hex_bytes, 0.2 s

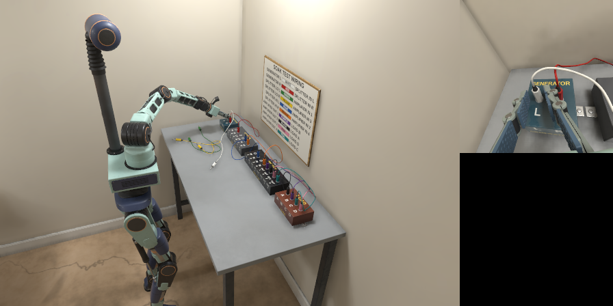R -26 1005 2057, 64 58 50, 61 1 -79, 30. Base. Camera 1098, 0 54 84, 100 0 0

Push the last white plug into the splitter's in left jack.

811801796800800800C7E800800800
